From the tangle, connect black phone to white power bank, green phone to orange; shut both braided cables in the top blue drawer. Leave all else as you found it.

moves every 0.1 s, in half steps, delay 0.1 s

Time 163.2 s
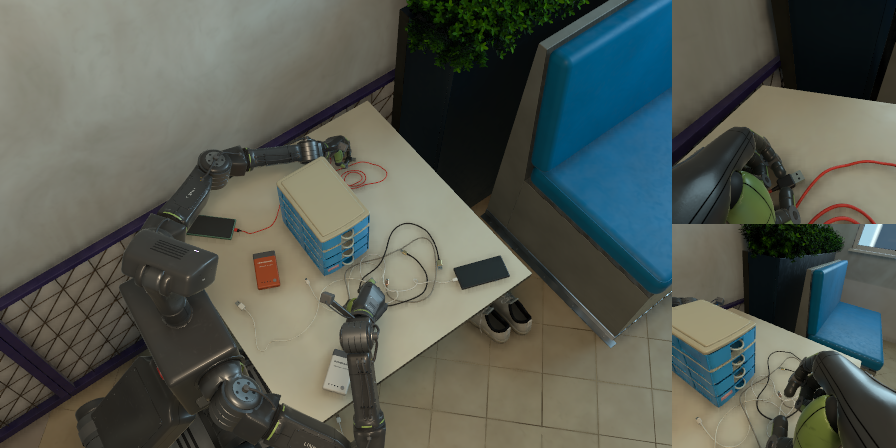C560 R505890422468587538567492574011t518528607i518566608m506543574r490540566l479539560e509899327 L506953570547588491481500402004t518467606i518441608m506456567r490460559l479460554e410891521

L496486500500502502500t500494497m500500497r500499498l500499498
L496480500500508500500t500495497i501506497l500499498e494484506
L496478498500514500500t500497498i501505498m500499498r499499499
L494480498500522500500t500498499i501504498m500499500r499499500l501500500
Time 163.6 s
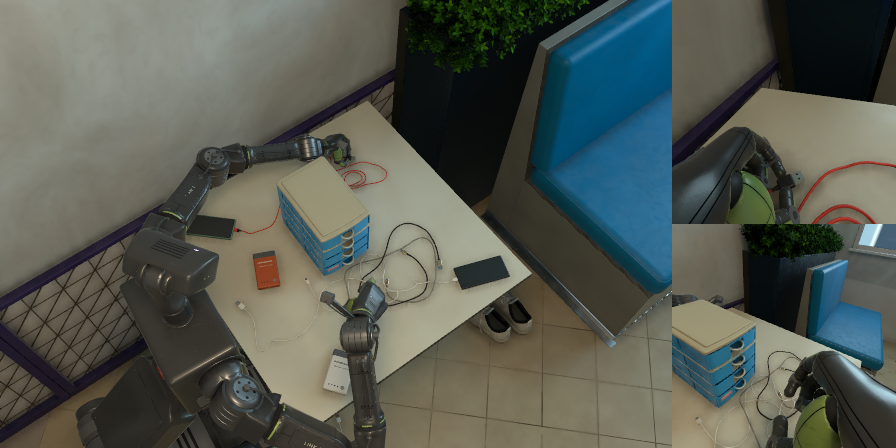C560 R505890423468587538567493574011t518528607i518566608m506543574r490540566l479539560e509899327 L506952570546588489478500402004t518467606i518441608m507456564r490459557l478459552e410889522

L494480498500530500500m500500502r500500501l501501502
L490484500500532500500r500500502
L492484498500534500500m500500502
L492484498500534500500
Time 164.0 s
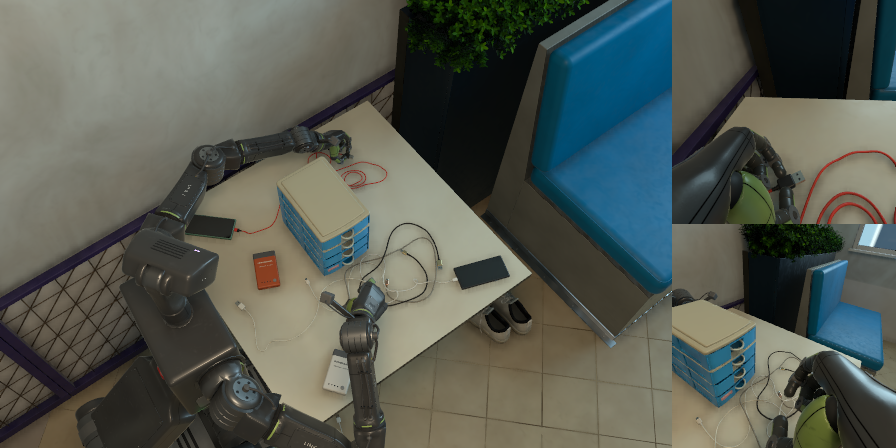C560 R505890422468587538567492574011t518528607i518566608m506543574r490540566l479539560e509899327 L504948570543588481459500409004t518467606i518441608m506456565r490458558l479459553e407888523

L492482496500534500500
L492484496500534502500
L494484496500532500500
L496490496500520500500
